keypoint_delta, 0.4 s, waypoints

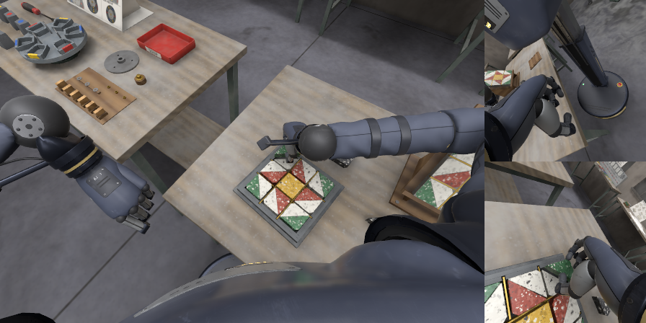R 131 563 348, 0 100 0, -2 0 100, 18, tips 17 24 107, 18 68 108, 6 45 63, -10 42 56, -22 42 51. L -215 444 122, 0 100 0, -79 0 62, 22, tips 16 -21 106, 17 -73 107, 6 -44 74, -10 -40 66, -21 -39 59. Base. Camera 611, 0 88 48, 100 0 0

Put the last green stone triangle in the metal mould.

R500510500501501514501501483t501512495i502489495m500499500r500499501l501499501 L500501500503500497496500503t500500500i500500500m500500500r500500500l500500500 B500500501
